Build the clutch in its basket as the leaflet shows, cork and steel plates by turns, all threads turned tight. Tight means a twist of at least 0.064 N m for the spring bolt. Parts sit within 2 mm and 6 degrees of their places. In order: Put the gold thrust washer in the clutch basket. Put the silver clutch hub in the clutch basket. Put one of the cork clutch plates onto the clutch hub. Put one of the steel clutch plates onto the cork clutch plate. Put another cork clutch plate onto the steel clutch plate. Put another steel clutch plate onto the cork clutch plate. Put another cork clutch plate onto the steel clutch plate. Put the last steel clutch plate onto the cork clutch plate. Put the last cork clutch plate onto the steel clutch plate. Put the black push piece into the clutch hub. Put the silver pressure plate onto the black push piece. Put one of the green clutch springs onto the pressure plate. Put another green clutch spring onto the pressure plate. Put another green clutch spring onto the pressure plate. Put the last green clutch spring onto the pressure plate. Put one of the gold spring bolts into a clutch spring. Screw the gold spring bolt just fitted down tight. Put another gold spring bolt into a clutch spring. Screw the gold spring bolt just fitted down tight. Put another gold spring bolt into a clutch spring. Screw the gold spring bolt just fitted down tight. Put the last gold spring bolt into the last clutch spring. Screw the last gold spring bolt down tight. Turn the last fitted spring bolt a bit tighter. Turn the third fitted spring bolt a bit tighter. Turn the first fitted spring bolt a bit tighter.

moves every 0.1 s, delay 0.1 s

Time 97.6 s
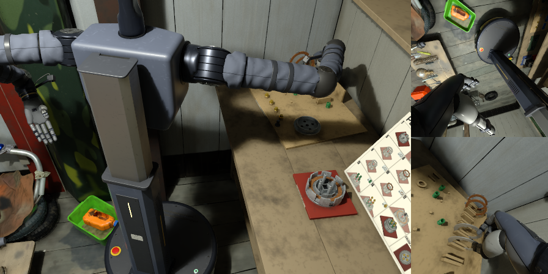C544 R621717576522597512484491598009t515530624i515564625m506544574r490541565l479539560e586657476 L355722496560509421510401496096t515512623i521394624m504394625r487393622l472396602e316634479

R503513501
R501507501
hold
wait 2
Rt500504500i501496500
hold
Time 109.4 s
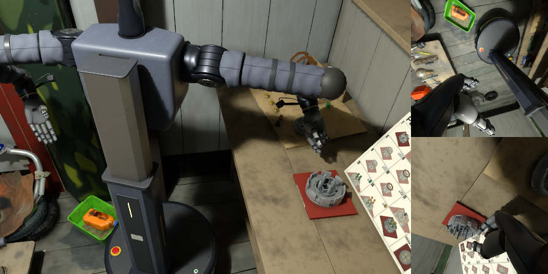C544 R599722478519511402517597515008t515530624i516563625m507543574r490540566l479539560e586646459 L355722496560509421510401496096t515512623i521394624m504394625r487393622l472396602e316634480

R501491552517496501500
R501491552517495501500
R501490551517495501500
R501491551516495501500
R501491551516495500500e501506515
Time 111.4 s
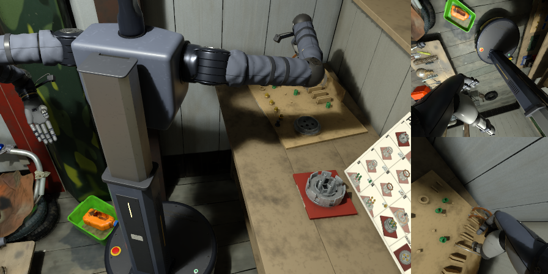C544 R602707593536593491489514598008t515530624i515563625m507543574r490540566l479539560e582661495 L355722496560509421510401496096t515512623i521394624m504394625r487393622l472396602e316634480

R502496545516496500500
R504504532511497500500
R505510518506498500500
R504508507503499500500
R502503501
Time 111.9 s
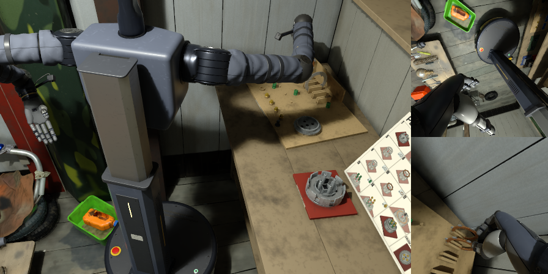C544 R604707615535592515483491598008t515530624i515563625m507543574r490540566l479539560e576666507 L355722496560509421510401496096t515512623i521394624m504394625r487393622l472396602e316634480

hold
hold
R503509501
R507517501
R508520502
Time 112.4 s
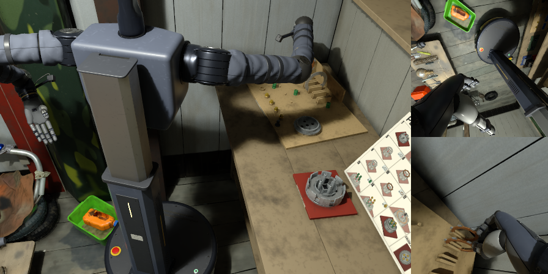C544 R604709615535592515483490598008t515530624i515563625m507543574r490540566l479539560e576666507 L355722496560509421510401496096t515512623i521394624m504394625r487393622l472396602e316634480

R508520502
R506517501
R505513501
R503506501
hold
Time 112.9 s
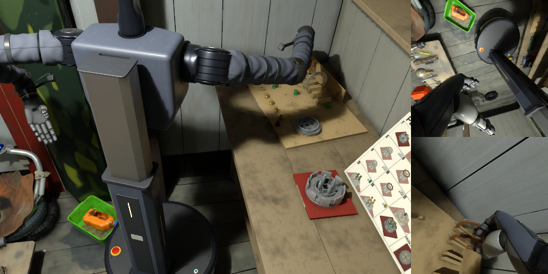C544 R608719616535592515482491598008t515530624i515563625m507543574r490540566l479539560e573670511 L355722496560509421510401496096t515512623i521394624m504394625r487393622l472396602e316634480

hold
Rt500504500i501496500
Ri501495500
Rt500504500
Rt500504500i500495500
Rt500504500i500496500
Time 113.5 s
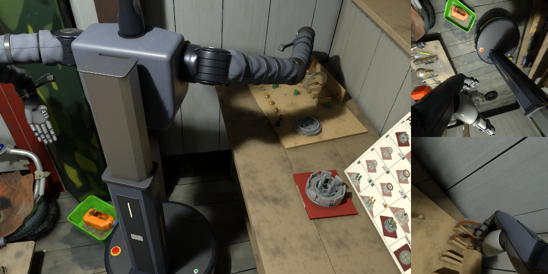C544 R608719616535592515482490598002t515534624i516559625m507543574r490540566l479539560e573670511 L355722496560509421510401496096t515512623i521394624m504394625r487393622l472396602e316634480

Rt500504500i501495500
Rt500504500i501495500
Rt500504500i501495500
Rt500502499i500497499
Rt501506498i501493497m500500498r500500499l500501499
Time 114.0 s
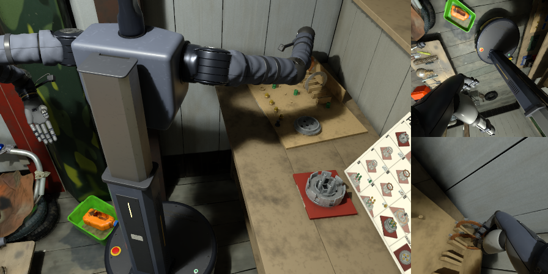C544 R608719616535592515482490598000t515538625i517554626m507543574r490540566l479539560e573670511 L355722496560509421510401496096t515512623i521394624m504394625r487393622l472396602e316634480

Rt501512495i501490495m500500497r500500497l501500497
Rt502515495i502491496m500500497l501500497
Rt501516494i502488495m500500497r500500497l501501497
Rt501514495m500500497r500500497l501501497
Ri502486495m500500497
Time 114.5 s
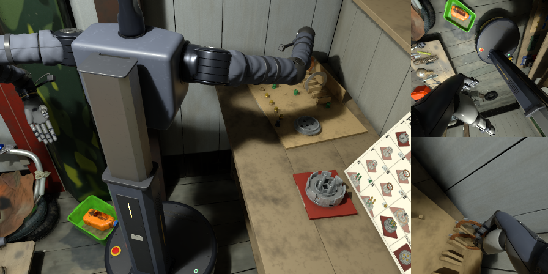C544 R608719616535592515482490598000t515540624i516553626m507543570r490540562l479540556e573670511 L355722496560509421510401496096t515512623i521394624m504394625r487393622l472396602e316634480

Rt502513496m500500497r500501497l500500498
R500499500
R498490499m500500497r500501497l500500498
R496479498
R495475498e508488494
